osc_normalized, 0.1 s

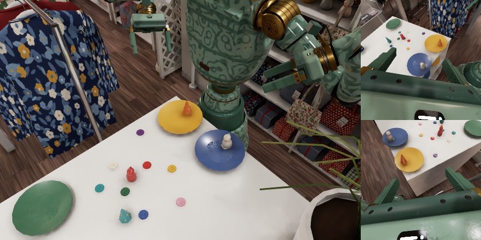R 400 -12 179, 39 67 -63, 91 -36 18, 110. L 327 399 263, 61 -60 -52, -80 -48 -37, 110. Camera 845 664 729, -42 -51 -75, -76 65 -2

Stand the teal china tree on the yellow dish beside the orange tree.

[0.000, -0.001, -0.058, 0.000, 0.000, 0.000, -1.00, 0.001, -0.006, -0.060, 0.000, 0.000, 0.000, -1.00]
